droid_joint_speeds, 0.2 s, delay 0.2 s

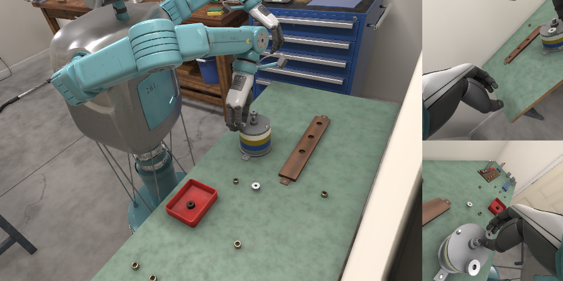R joints 124 5 -117 84 111 -107 170, 487 -107 105, 0 0 -100, -19 -98 0, 22, tips 11 29 125, 24 65 125, 7 66 125. L joints 120 66 -91 129 78 -74 52, 470 230 169, 0 0 -100, -97 25 0, 30, tips 15 -24 125, 23 -70 126, 6 -69 125. Torso joints 236. Base. Camera 722 -700 606, -38 66 -65, 91 39 -14

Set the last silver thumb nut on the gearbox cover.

[0.31, -0.05, -0.17, -0.01, 0.23, 0.07, -0.21, 0.69, 0.005, -0.013, 0.000, 0.000, 0.007, 0.000, 0.000, 0.015, 0.000, 0.00, 0.00, 0.00, 0.00, 0.00, -0.01, 0.00, 0.68, 0.000, 0.000, 0.000, 0.000, 0.000, 0.000, 0.000, 0.000, 0.000, -0.001, 0.000, 0.000, 0.00]
